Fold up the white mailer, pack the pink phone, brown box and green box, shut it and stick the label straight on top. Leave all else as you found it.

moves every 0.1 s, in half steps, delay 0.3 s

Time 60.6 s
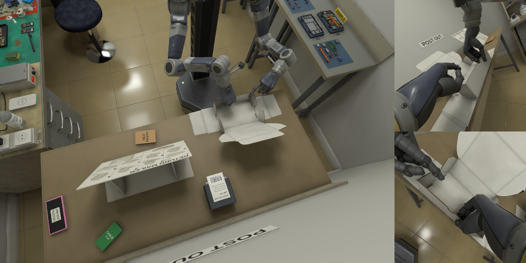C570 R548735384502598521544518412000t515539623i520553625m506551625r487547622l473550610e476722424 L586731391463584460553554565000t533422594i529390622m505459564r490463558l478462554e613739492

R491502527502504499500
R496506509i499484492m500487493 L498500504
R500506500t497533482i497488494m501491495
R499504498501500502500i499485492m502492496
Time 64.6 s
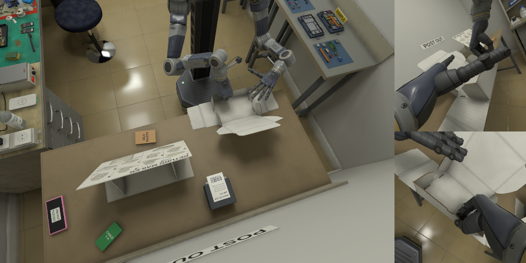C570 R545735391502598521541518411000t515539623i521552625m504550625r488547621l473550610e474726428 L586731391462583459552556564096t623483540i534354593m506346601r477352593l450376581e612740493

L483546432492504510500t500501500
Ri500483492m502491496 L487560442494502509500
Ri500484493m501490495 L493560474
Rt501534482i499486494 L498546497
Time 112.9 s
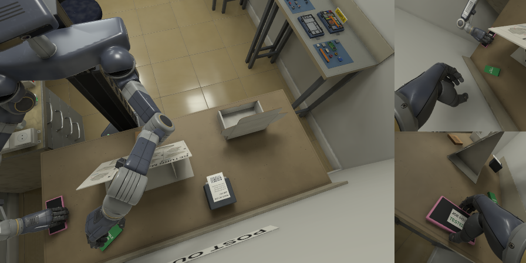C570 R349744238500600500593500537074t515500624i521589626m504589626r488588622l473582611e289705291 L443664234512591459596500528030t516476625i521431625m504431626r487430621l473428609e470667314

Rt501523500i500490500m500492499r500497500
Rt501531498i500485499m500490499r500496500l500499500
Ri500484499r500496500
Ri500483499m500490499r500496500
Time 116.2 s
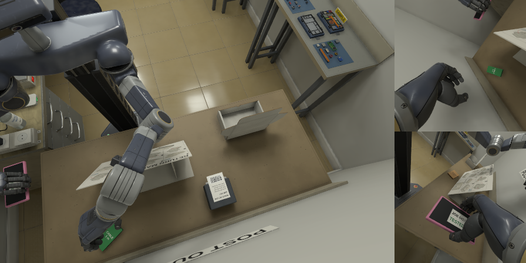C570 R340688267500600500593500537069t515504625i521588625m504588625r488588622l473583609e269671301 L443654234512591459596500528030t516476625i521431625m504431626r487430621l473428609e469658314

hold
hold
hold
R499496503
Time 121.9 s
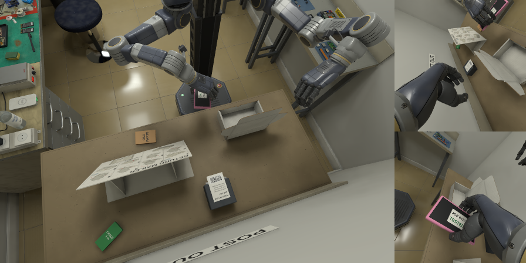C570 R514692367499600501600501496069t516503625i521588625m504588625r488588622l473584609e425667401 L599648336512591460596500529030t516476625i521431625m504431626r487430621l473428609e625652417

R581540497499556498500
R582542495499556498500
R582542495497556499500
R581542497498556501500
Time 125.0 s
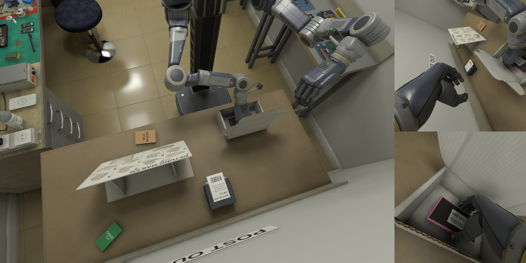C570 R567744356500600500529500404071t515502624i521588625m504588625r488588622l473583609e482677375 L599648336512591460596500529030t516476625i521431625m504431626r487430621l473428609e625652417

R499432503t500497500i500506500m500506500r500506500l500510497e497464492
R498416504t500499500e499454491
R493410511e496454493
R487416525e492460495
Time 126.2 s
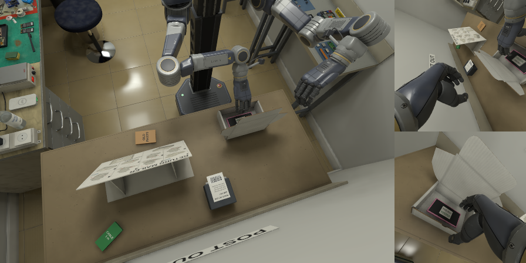C570 R560714368500600499529499404083t515498624i521596625m504596625r488596622l472597606e477663373 L599648336512591460596500529030t516476625i521431625m504431626r487430621l473428609e625652417

R453504489500502500500t500493500i500505501m500507500r500507500l500506497
R406512474500504500500e400508518
R385514468500506500500i500505500e379504529
R385512468e386502541
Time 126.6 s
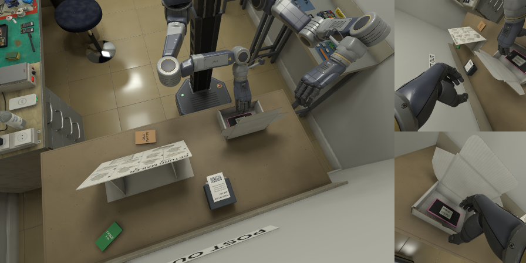C570 R560715368500600500529500404084t515498624i521596625m504596625r488597622l472597606e477663373 L599648336512591460596500529030t516476625i521431625m504431626r487430621l473428609e625652417

R388514469500504500500r500501500e388500551
R391514469500504500500e395502562
R391512469500504500500e403502571
R391512469500506500500e409498576
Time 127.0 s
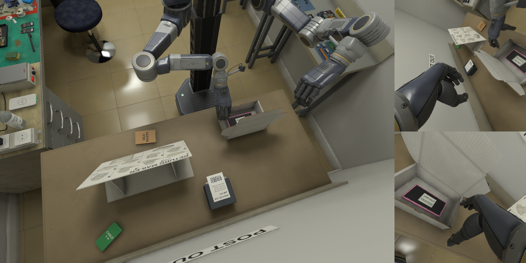C570 R535718361500600500526500403096t515491624i521601626m504603625r488603622l472602603e453664379 L599648336512591460596500529030t516476625i521431625m504431626r487430621l473428609e625652417

R391514469e422500580
R391514469500504500500e431496581
R391514469500506500500e443492578
R391512469
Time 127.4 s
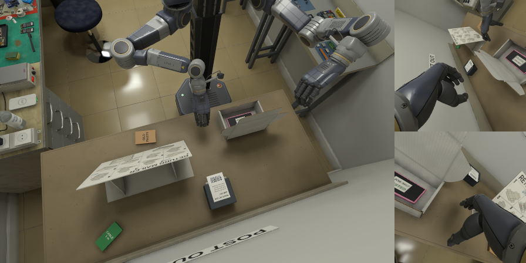C570 R511721353500600500522500403096t515491624i521601626m504603625r487604622l472602603e430664394 L599648336512591460596500529030t516476625i521431625m504431626r487430621l473428609e625652417

R391512469500504500500
R391512469500506500500e473494559
R391512469e480490551
R391512469498504501500e484490543
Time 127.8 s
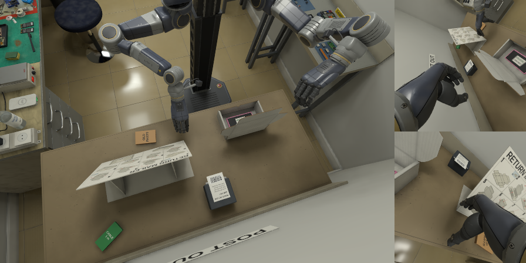C570 R487724346500600500520500402096t515491624i521601626m504603625r487604622l472602603e416663413 L599648336512591460596500529030t516476625i521431625m504431626r487430621l473428609e625652417

R394512470498506501500
R394512470
R392512471500504500500
R399512471500504500500e497510511
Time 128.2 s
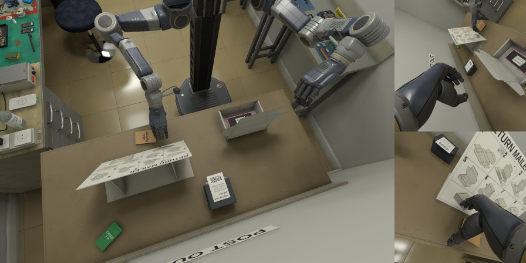C570 R460728338500600500515500401096t515491624i521601626m504603625r487604622l472602603e410661427 L599648336512591460596500529030t516476625i521431625m504431626r487430621l473428609e625652417

R438506485
R482500497
R501496502499500503500
R504498502
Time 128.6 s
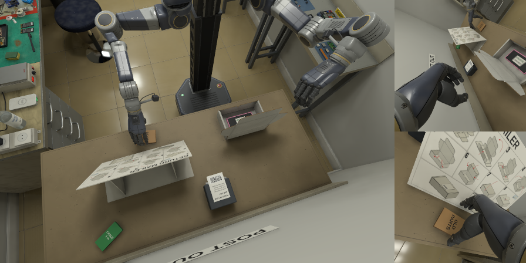C570 R441730332501600500513500401096t515491624i521601626m504603625r487604622l472602603e410663430 L599648336512591460596500529030t516476625i521431625m504431626r487430621l473428609e625652417

hold
R501504502t500505501i500499500m500496500r500496500l500497502
R503528501500502500500t500506501m500495500r500495500
R502552499t500505500i500500499m500495500r500495500l500497502
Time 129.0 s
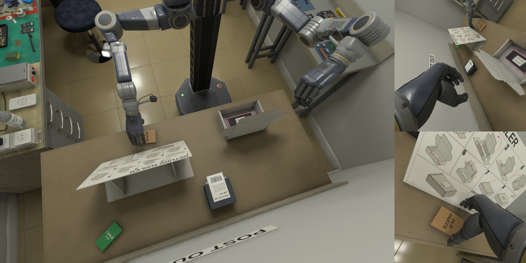C570 R440730332500600500513500401096t515491624i521601626m504603625r487604622l472602603e410663430 L599648336512591460596500529030t516476625i521431625m504431626r487430621l473428609e625652417

R503554501t500503500m500495500r500495500l500498501
R501544502t500503499m500495500r500495500l500497502e506524491
R501528502t500503500i500504498m500495500r500495500l500495502e505512492
R502514503t500504500i500508498m500495500r500495500e503506493
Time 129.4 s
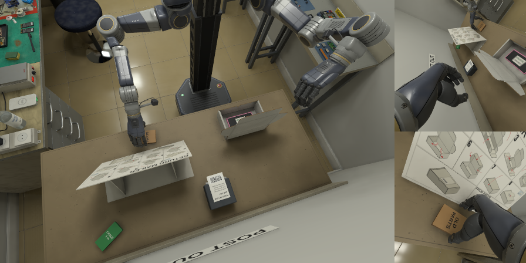C570 R440738331500600501512500401084t515497625i521596627m504597625r488598622l472599605e410667429 L599648336512591460596500529030t516476625i521431625m504431626r487430621l473428609e625652417

R502506503t500505500m500495500r500495500l500498501
R501500502m500495500r500495500l500492502
Rt500504500m500495500r500495500l500491502
Rt500504500m500495500r500495500l500493501
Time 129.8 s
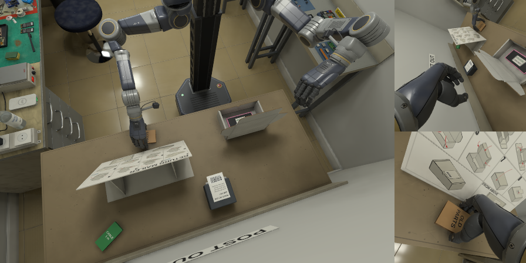C570 R440744331500600500512500401079t515501625i521599626m504591625r488591622l472593607e411671428 L599648336512591460596500529030t516476625i521431625m504431626r487430621l473428609e625652417

Rt500502500i500499500m500499500r500503500l500505499
Rt500508500i500497501l500508499
Rt500513500i500495502m500498500
Ri500495502m500496500
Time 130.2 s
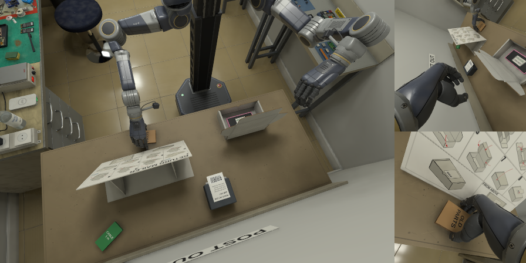C570 R440744331500600500512500401075t515504624i521603625m504586625r488586622l472585609e411671428 L599648336512591460596500529030t516476625i521431625m504431626r487430621l473428609e625652417

Rt500510499i500495501m500492499r500498500l500499500
Ri500496501m501490499r500498500
Rt499509500
Rt499510500m501490499r500498500l499502499
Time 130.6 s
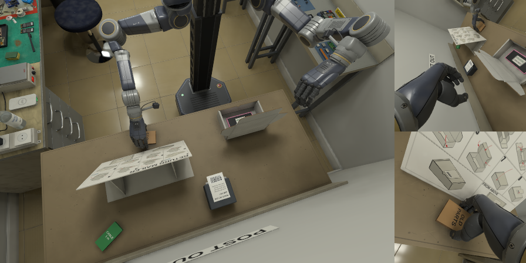C570 R440744331500600500512500401069t516509625i521598627m504590626r488591622l473591609e411671428 L599648336512591460596500529030t516476625i521431625m504431626r487430621l473428609e625652417

hold
hold
R502474503
R502448503
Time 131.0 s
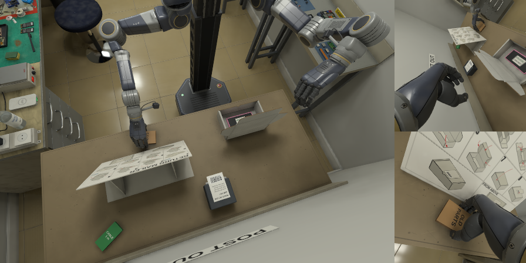C570 R440744331500600500512500401067t516509625i521594628m504589626r488589622l473587610e411671428 L599648336512591460596500529030t516476625i521431625m504431626r487430621l473428609e625652417

R499428503
R505418504e496456500
R527420509e498452497
R553432514500498500500t498510500e499456491
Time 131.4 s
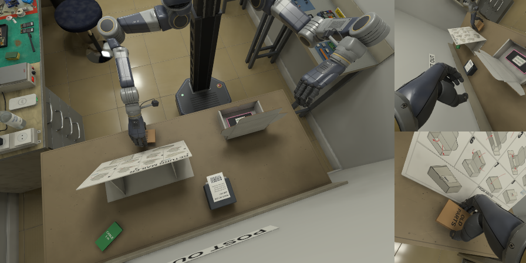C570 R440737331500600500512500401067t516509625i521594628m504588626r488589622l473587610e411668429 L599648336512591460596500529030t516476625i521431625m504431626r487430621l473428609e625652417

R581458520500496500500e504470481
R601482526500496500500e508482471
R610494528500496500500e512490462
R611500530500496500500e517498452
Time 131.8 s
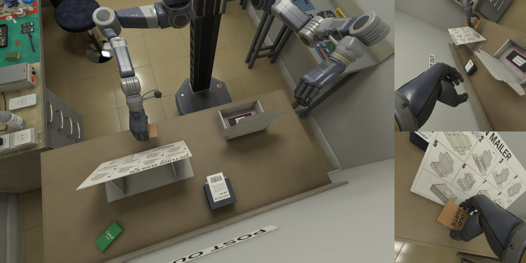C570 R448722333500600500513500401067t516509625i521594628m504588626r488589622l473587610e410658429 L599649336512591460596500529030t516476625i521431625m504431626r487430621l473428609e625652417

R610498528499496498500e519506448
R610498528499494498500e527504438
R610498528
R610498528500496500500
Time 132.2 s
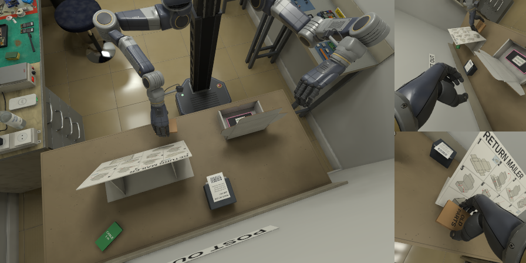C570 R472721339500600500516500401067t515509625i521594628m504588626r488589622l473587610e412656422 L599648336512591460596500529030t516476625i521431625m504431626r487430621l473428609e625652417

R610498528502496499500e548512422
R608498529502496499500e560506422
R608498529500494500500e570508420
R607498527e579514422
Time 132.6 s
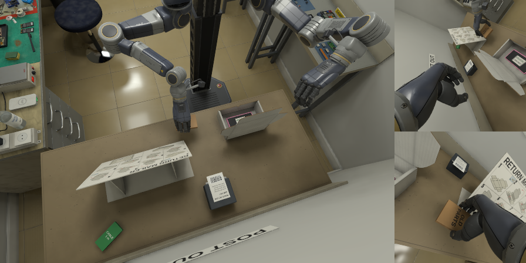C570 R496721345500600500519500402067t515509625i521594628m504588626r488589622l473587610e419658408 L599648336512591460596500529030t516476625i521431625m504431626r487430621l473428609e625652417

R607500527500496500500e588510426
R610498528500494500500e592512432
R610496528e601506439
R608500529500496500500e605510448
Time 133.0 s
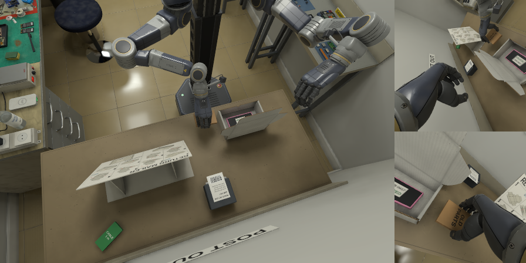C570 R519721350500600500522500403067t515509625i521594628m504588626r488589622l473587610e433660391 L599649336512591460596500529030t516476625i521431625m504431626r487430621l473428609e625652417

R608498529499494498500e607506459
R608498529e607504468
R607498527500496500500e608506477
R599498525500496500500e603508487
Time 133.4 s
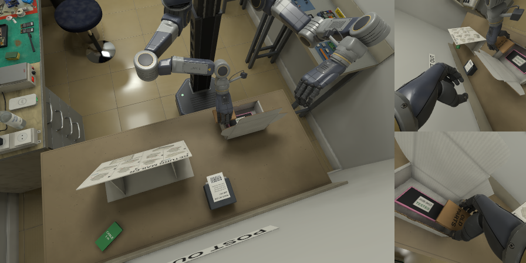C570 R546721357500600500527500404067t515509625i521594628m504588626r488589622l473587610e461662376 L599648336512591460596500529030t516476625i521431625m504431626r487430621l473428609e625652417

R561500518e561506495
hold
hold
R497498502
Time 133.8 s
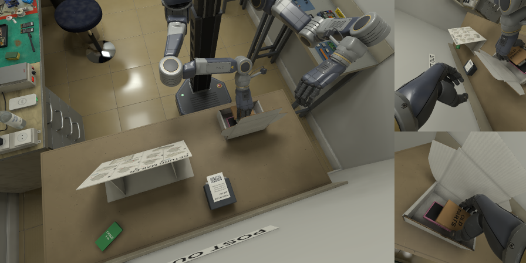C570 R565721362500600500529500404067t515509625i521594628m504588626r488589622l473587610e478663373 L599648336512591460596500529030t516476625i521431625m504431626r487430621l473428609e625652417

hold
R501504497
R503528479
R503556463
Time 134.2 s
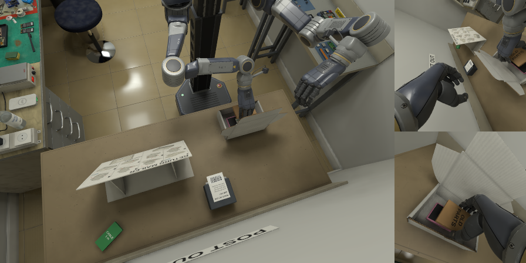C570 R566721362500600500529500404067t515509625i521594628m504588626r488589622l473587610e481663373 L599648336512591460596500529030t516476625i521431625m504431626r487430621l473428609e625652417

R502572473e502534503
R499570491e505532504
R498554501e505528504
R499536503
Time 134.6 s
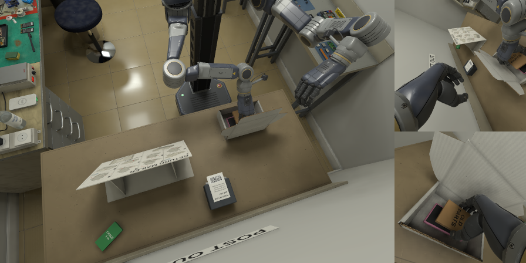C570 R567729356500600500529500404067t515509625i521594628m504588626r488589622l473588610e481667373 L599648336512591460596500529030t516476625i521431625m504431626r487430621l473428609e625652417

R499518503
hold
hold
hold
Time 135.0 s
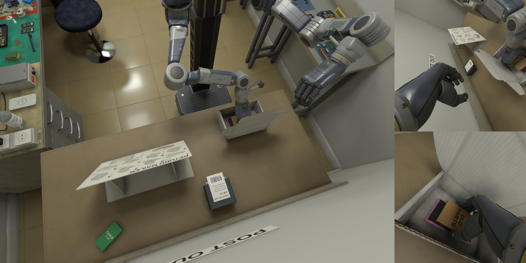C570 R567740356500600500529500404067t515509625i521594628m504588626r488589622l473588610e482672374 L599648336512591460596500529030t516476625i521431625m504431626r487430621l473428609e625652417

hold
hold
R497498502t498511499
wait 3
Rt499505500m500495500r500499500l500501500
Rt501500500m500499500r500499500l500499500
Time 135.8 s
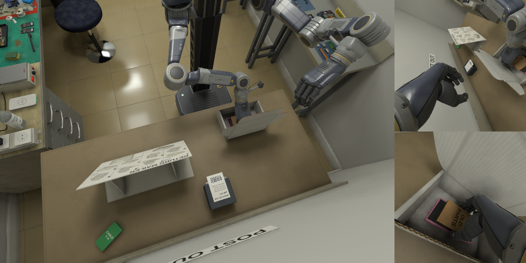C570 R567740356500600500529500404067t515509625i521594628m504588626r488589622l473588609e482673374 L599648336512591460596500529030t516476625i521431625m504431626r487430621l473428609e625652417

R498496501t500499500i500502500m500502500r500502500l500501500
R498492501t500498500m500503500r500503500l500503499
R499480503t499498500m500503500r500504500
R499462503i500499500l500502499
R498440501t500493500i500501500m500504500r500504500l500504498e500470496
R498426504t500493500l500505498e494458494
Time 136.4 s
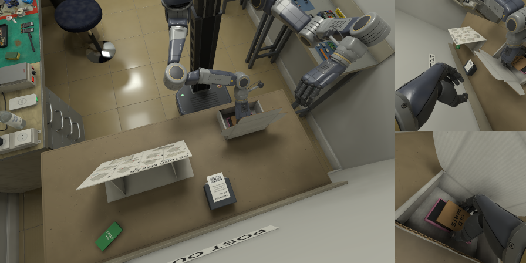C570 R567740356500600500529500404071t515507625i521595627m504591626r488591622l473590609e481673374 L599648336512591460596500529030t516476625i521431625m504431626r487430621l473428609e625652417

R494418513i500501499e492456495
R487422527i500502499e489464497
R472440553t500499500i500499499l500501500e486472500
R465460572i500499499e481478500
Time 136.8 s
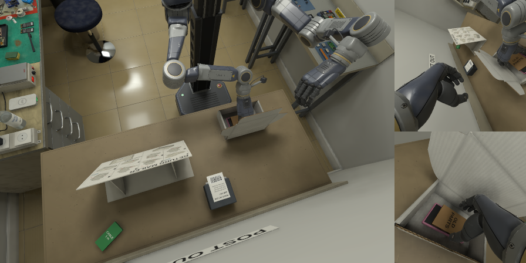C570 R567728356500600500529500404080t515501625i521597627m504595626r487595622l473594607e481666373 L599648336512591460596500529030t516476625i521431625m504431626r487430621l473428609e625652417

R474480552
hold
hold
hold
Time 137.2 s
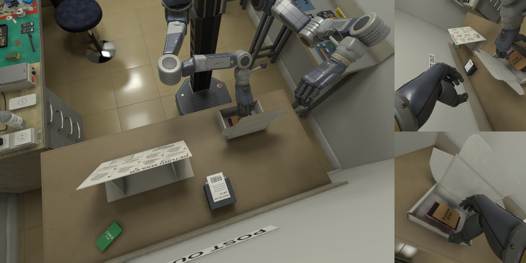C570 R562715366500600500529500404082t515498625i521595626m504595626r487596622l472596606e477660373 L599649336512591460596500529030t516476625i521431625m504431626r487430621l473428609e625652417

hold
hold
hold
hold
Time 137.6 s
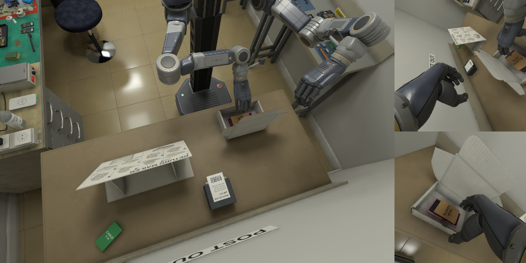C570 R561714368500600500529500404082t515498625i521595626m504595626r487596622l473596607e477659373 L599648336512591460596500529030t516476625i521431625m504431626r487430621l473428609e625652417

R499500503
hold
hold
R499498503
R482484490500494500500r500497500l500498501
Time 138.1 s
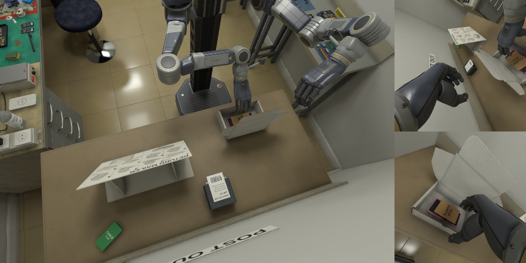C570 R561714368500600500529500404082t515498625i521595626m504595626r487596622l473596607e477659373 L599648336512591460596500529030t516476625i521431625m504431626r487430621l473428609e625652417

R454458468500486500500t500505500i500498500m500499499
R430440452500482500500t500502500i500497500m500497500
R421434446500480500500t500502500i500499500m500499500e396470530
R424434446500478500500t500506500i500496500m500497500e402476536
R426436447500478500500t500501500i500499500m500499500e416484539
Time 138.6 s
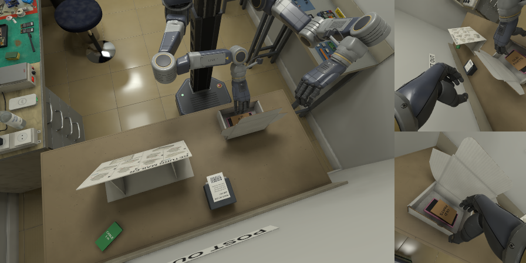C570 R556710365500600500533500406081t515499625i521595626m504595626r488594622l473594607e470658374 L600648336512591460596500529030t516476625i521431625m504431626r487430621l473428609e625652417

R426436447500478500500t500505500i500496500m500498500e424490541
R426434447500478500500t500497500i500501500m501500500
R428436449500480500500m501500500
R426436447498480501500m500501500
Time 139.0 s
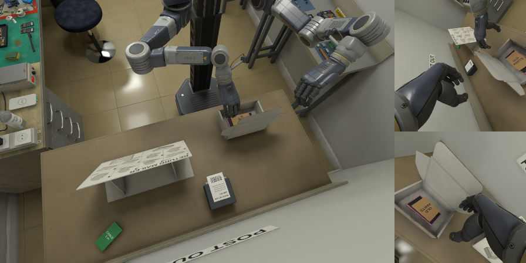C570 R540696353500600500548500412072t515504625i521591626m504592625r488593622l473594608e448652381 L599648336512591460596500529030t516476625i521431625m504431626r487430621l473428609e625652417

R426436447498478501500m499500500
R428436449500478500500e484490515
R428436449500478500500
R428434449498478501500
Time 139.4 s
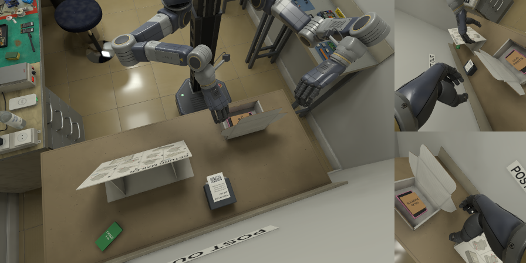C570 R523682341500600500561500421075t515502625i521592626m505592625r488593622l473594608e436652389 L599648336512591460596500529030t516476625i521431625m504431626r487430621l473428609e625652417

R445452461498484501500
R475478483
hold
hold
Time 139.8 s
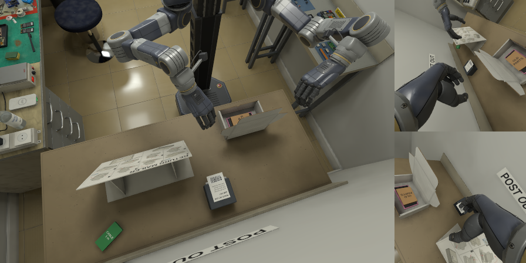C570 R507668329501600500573500432075t515502625i521592626m504592625r488593622l473594608e434650391 L599648336512591460596500529030t516476625i521431625m504431626r487430621l473428609e625652417

hold
hold
hold
hold
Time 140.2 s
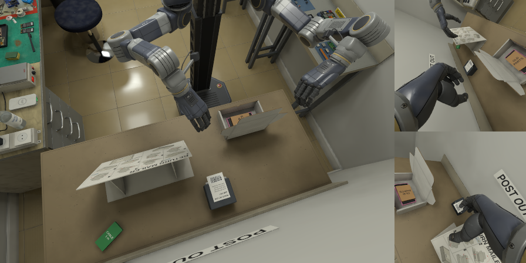C570 R504665326500600500575500434075t515502625i521592626m504592625r488593622l473594608e435650391 L599648336512591460596500529030t516476625i521431625m504431626r487430621l473428609e625652417

R502498503
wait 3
R501498502500498500500
Re511520488
Re517534482
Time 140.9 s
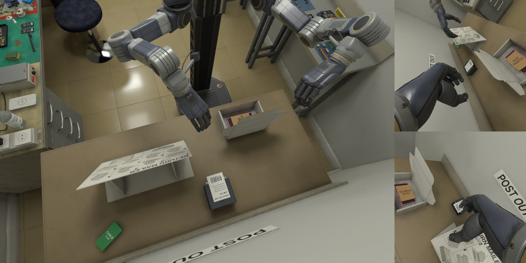C570 R504665326500600500575500434075t515502625i521592626m504592625r488593622l473594608e435649391 L599648336512591460596500529030t516476625i521431625m504431626r487430621l473428609e625652417

hold
hold
hold
hold
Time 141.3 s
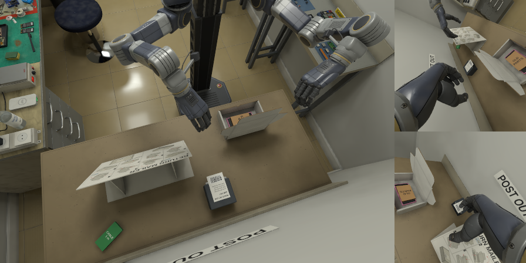C570 R504665326500600500576500435075t515502625i521592626m504592625r488593622l473594608e436653389 L599648336512591460596500529030t516476625i521431625m504431626r487430621l473428609e625652417

B502497500
B505491500
B508483500
B511476500
B515470500
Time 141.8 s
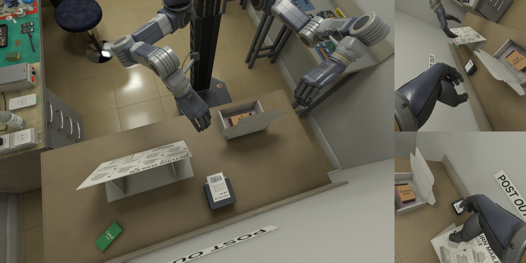C570 R504665326500600500576500435075t515502625i521592626m504592625r488593622l473594608e436654388 L599648336512591460596500529030t516476625i521431625m504431626r487430621l473428609e625652417

B518464499
B521458499
B524453500
R497500502 B526449500
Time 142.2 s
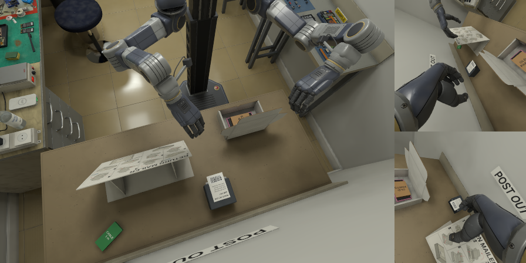C570 R495665317500600500576500435075t515502625i521592626m504592625r488593622l473594608e425654377 L589648327512591460596500529030t516476625i521431625m504431626r487430621l473428609e613652406

B527446500
B529442499
B530439499
B531438500
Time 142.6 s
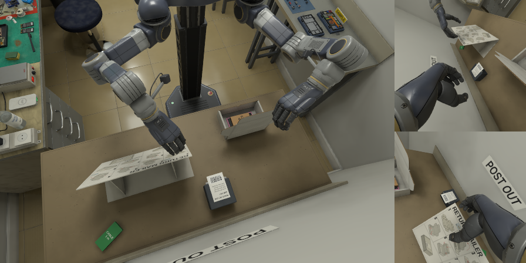C570 R480665303500600500576500435075t515502625i521592626m504592625r488593622l473594608e412654365 L575648313512591460596500529030t516476625i521431625m504431626r487430621l473428609e600652393

B531438500
B531437499
B531438499
B531439500
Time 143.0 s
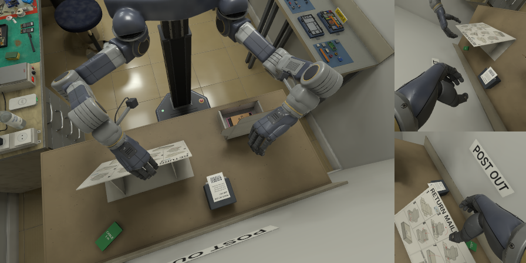C570 R458665282500600500576500435075t515502625i521592626m504592625r488593622l473594608e391654345 L553648292512591460596500529030t516476625i521431625m504431626r487430621l473428609e579652373

B529442500
B527445500
B526449499
B524453499
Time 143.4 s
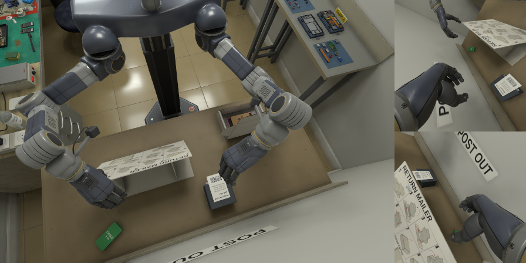C570 R435665261500600500576500434075t515502625i521592626m504592625r488593622l473594608e368654324 L530648271512591460596500529030t516476625i521431625m504431626r487430621l473428609e557652351

B521458500
B518464500
B515470500
B512477500
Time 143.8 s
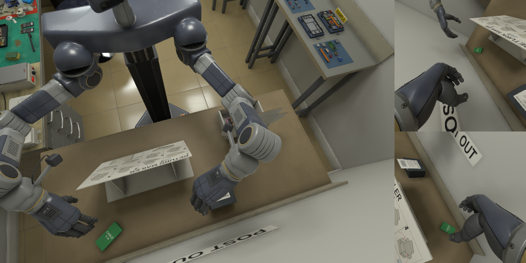C570 R416665243500600500575500434075t515502625i521592626m504592625r488593622l473594608e349654306 L511648253512591460596500529030t516476625i521431625m504431626r487430621l473428609e538652334

B508483500
B505490500
hold
hold
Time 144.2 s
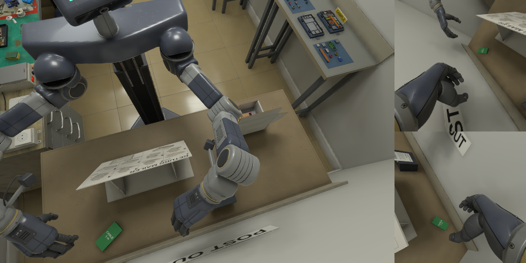C570 R405665232500600500575500434075t515502625i521592626m504592625r488593622l473594608e337654294 L500648241512591460596500529030t516476625i521431625m504431626r487430621l473428609e526652322

R510540496
R512582485
R511602479e503554498
R509600477e506550498
